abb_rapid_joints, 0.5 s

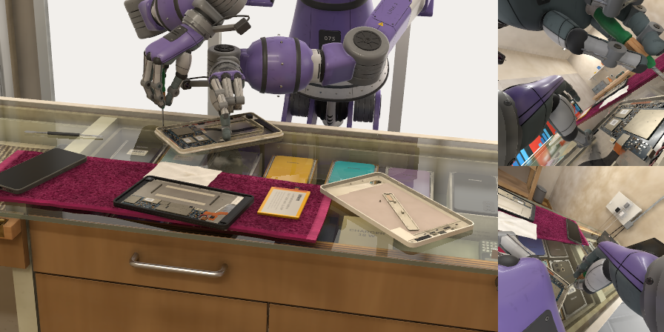R joints 98 37 -61 96 28 -112 79, 602 -246 65, 4 -15 -99, 71 -69 13, 1, tips 15 38 124, 24 55 125, 6 54 126, -10 40 64. L joints 90 -12 -81 64 -26 -91 84, 651 -117 44, 71 28 -64, -64 -11 -76, 45, tips 14 -7 121, 15 -90 124, 6 -44 74, -10 -40 66. Torso joints 420. Camera 1964 187 538, -90 -18 -39, -20 98 2
T_ROB_R: MoveAbsJ [98.0,36.9,-60.8,96.4,28.5,-111.9,79.2], vmax, fine, tool0;
T_ROB_R: g_MoveTo 1.2;
T_ROB_R: Set_thumb [15.3,38.1,124.4];
T_ROB_R: Set_index [23.9,54.5,125.2];
T_ROB_R: Set_middle [6.1,53.9,125.8];
T_ROB_R: Set_ring [-9.8,40.4,63.9];
T_ROB_L: MoveAbsJ [90.4,-12.0,-81.3,64.0,-26.2,-91.1,83.5], vmax, fine, tool0;
T_ROB_L: g_MoveTo 44.6;
T_ROB_L: Set_thumb [14.3,-7.2,120.7];
T_ROB_L: Set_index [14.6,-89.6,123.9];
T_ROB_L: Set_middle [6.4,-43.9,73.9];
T_ROB_L: Set_ring [-10.0,-39.8,65.7];
Set_torso [420.2];

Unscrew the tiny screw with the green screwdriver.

T_ROB_R: MoveAbsJ [92.7,55.9,-55.9,104.8,51.7,-71.6,34.7], vmax, fine, tool0;
T_ROB_R: g_MoveTo 0.0;
T_ROB_R: Set_thumb [16.0,47.3,121.6];
T_ROB_R: Set_index [23.2,51.4,123.9];
T_ROB_R: Set_middle [5.9,49.2,123.9];
T_ROB_R: Set_ring [-9.8,40.4,59.6];
T_ROB_L: MoveAbsJ [90.4,-12.1,-81.4,63.8,-26.3,-91.0,83.7], vmax, fine, tool0;
T_ROB_L: g_MoveTo 46.2;
T_ROB_L: Set_thumb [15.1,-5.2,120.7];
T_ROB_L: Set_middle [6.5,-43.9,73.7];
T_ROB_L: Set_ring [-10.0,-40.0,65.3];
